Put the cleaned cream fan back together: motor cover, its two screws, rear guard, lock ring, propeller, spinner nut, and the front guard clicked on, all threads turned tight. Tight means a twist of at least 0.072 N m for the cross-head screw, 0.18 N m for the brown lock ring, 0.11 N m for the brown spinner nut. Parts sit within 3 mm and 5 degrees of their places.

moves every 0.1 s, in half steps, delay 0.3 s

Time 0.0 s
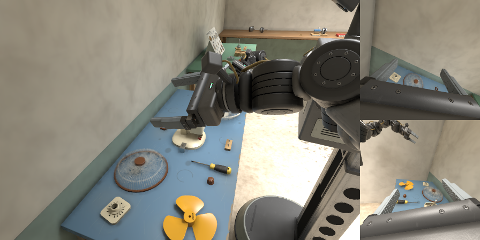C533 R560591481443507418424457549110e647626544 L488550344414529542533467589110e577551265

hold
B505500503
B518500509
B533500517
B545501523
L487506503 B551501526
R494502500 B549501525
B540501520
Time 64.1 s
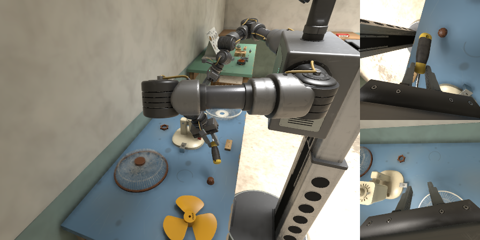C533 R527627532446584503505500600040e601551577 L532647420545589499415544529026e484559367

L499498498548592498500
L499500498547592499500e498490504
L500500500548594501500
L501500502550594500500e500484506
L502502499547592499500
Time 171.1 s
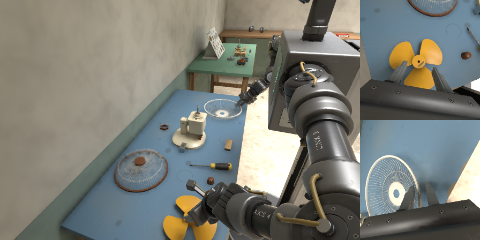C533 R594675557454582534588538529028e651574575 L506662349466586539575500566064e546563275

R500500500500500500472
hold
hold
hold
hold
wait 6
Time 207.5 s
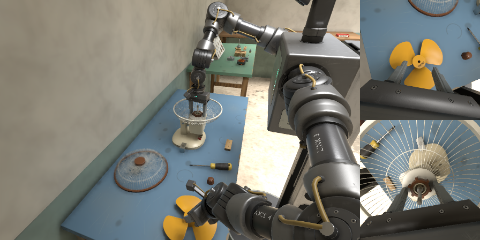C533 R517639474500600500408500540066e541528514 L506663349466586539575500566064e547564274

R500500500500394500500
R501500502500432500500
hold
R500500500500496500500
R500500500500500500469
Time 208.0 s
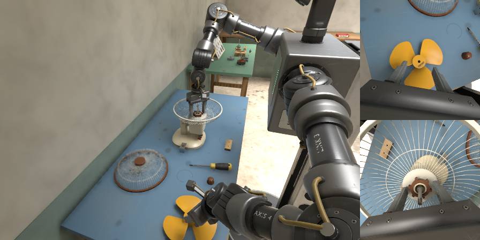C533 R517639474500600500414500448066e541528515 L506663349466586539575500566064e547564274

hold
hold
hold
hold
hold
R501500502500508500500
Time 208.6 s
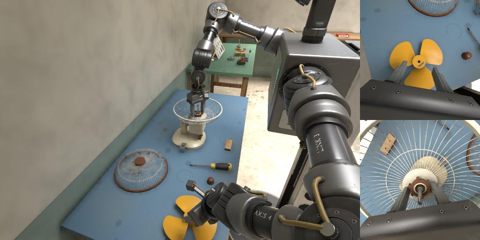C533 R517639474500600500417500444049e541528515 L506663349466586539575500566064e547564274

R501500502500544500500
R501500502500586500500
R501500502500608500500
R501500502500612500500
R501500502500612500500
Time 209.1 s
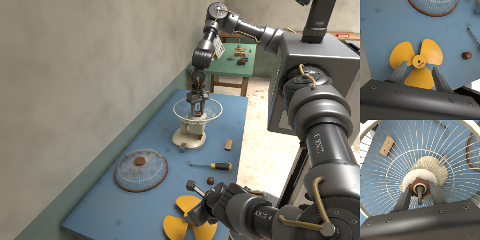C533 R517639474500600500411499454046e541529515 L506663349466586539575500566064e547564274

R501500502499612498500e499516511
R501500502499612498500
R501500502499612498500
R501500502499612498500
R501500502499614498500
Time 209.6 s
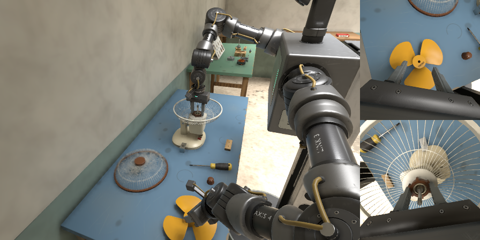C533 R517639474499600500413500549046e540534519 L505663349466586539575500566064e547564274

R501500502499612498500e499516508
R501500502499612498500
R501500502497614500500
R501500502498612501500
R501500502498612501500e501516510
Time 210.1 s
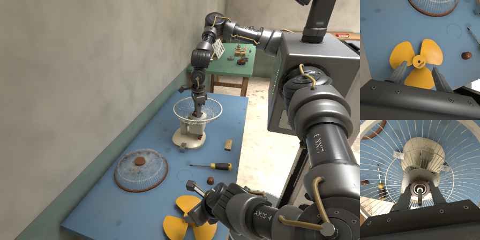C533 R517639474500600500494500600046e540539522 L506663349466586539575500566064e547564274

R501500502498610501500
R501500502498612501500
R501500502498614501500
R501500502498614501500e502502506
R501500502498612501500e502492499
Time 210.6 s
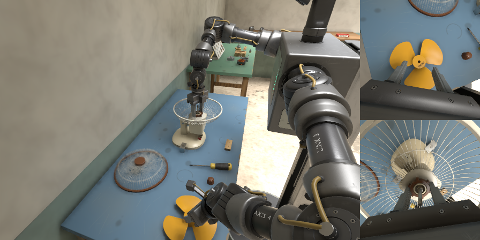C533 R517639474500600501581500558046e540543524 L505663349466586539575500566064e547564274

R501500502498612501500
R501500502498612501500e502512509
R501500502498614501500e502492499
R501500502498612501500
R501500502501612502500e501500504
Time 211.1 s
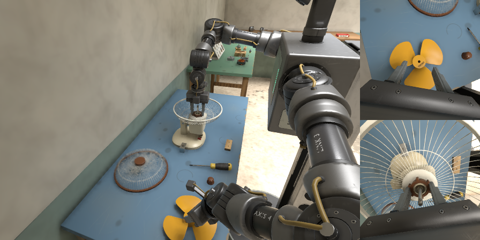C533 R517639474501600500593500462046e540545525 L505663349466586539575500566064e547564274

R501500502501604502500
R501500502500568500500
hold
R501500502501504502500
hold
